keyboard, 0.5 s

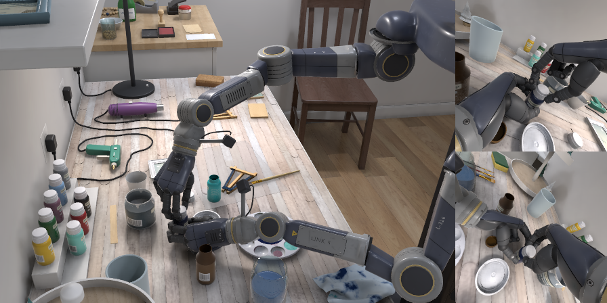R -101 691 848, 0 100 0, -42 0 -91, 23, tips 16 29 124, 24 67 125, 6 66 125, -10 43 56, -22 42 51. L -100 732 843, -58 41 71, 78 3 62, 30, tips 15 -25 124, 24 -69 125, 6 -70 125, -10 -41 57, -22 -41 52. Camera 768, 1 53 85, 100 -2 0

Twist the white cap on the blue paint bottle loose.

R> f1 z4 thumb -1 -31 11 index 2 18 5 middle 1 15 5 L> x15 thumb 3 -16 -11 index -1 8 -4 middle 0 7 -4 ring -1 -3 -2
